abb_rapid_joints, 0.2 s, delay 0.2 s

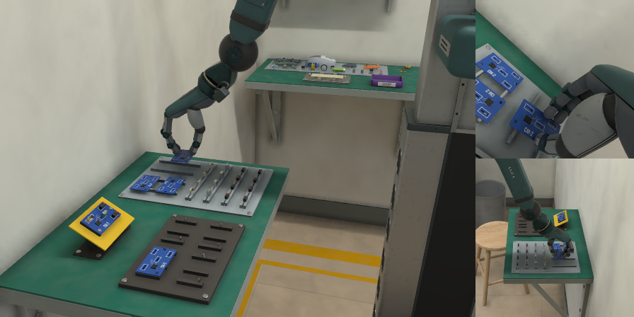R joints 90 59 100 -16 1, 79 -585 53, 1 0 -100, -1 -100 0, 23, tips 15 29 124, 21 65 125, 4 69 126. Torso joints 755. Base. Camera 903 -244 427, -88 -24 -41, -26 96 0
MoveAbsJ [89.6,58.8,100.3,-16.3,1.1], vmax, fine, tool0;
g_MoveTo 22.7;
Set_thumb [14.8,29.4,123.7];
Set_index [21.4,65.0,125.1];
Set_middle [4.4,69.2,125.7];
Set_torso [755.2];
Set_base [0.0,0.0,0.0];

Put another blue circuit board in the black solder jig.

MoveAbsJ [87.9,53.1,117.6,-27.7,3.8], vmax, fine, tool0;
g_MoveTo 7.7;
Set_thumb [15.1,32.5,123.0];
Set_index [21.3,63.1,124.7];
Set_middle [4.4,67.0,125.0];
Set_base [-0.1,0.0,0.0];
